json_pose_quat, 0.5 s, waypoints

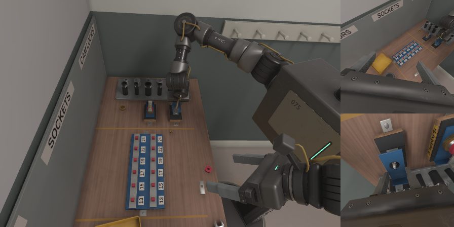R 306 -521 88, -13 -39 -91, 95 -32 0, 45. L 472 62 515, 47 -63 -62, -88 -40 -26, 110. Base. Camera 689 191 935, -29 -58 -76, -93 36 7
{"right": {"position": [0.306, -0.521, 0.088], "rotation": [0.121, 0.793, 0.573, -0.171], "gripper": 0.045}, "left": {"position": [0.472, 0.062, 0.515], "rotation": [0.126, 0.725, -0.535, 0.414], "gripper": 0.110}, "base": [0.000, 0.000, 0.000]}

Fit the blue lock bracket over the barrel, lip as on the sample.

{"right": {"position": [0.306, -0.521, 0.062], "rotation": [0.121, 0.793, 0.573, -0.170], "gripper": 0.035}}
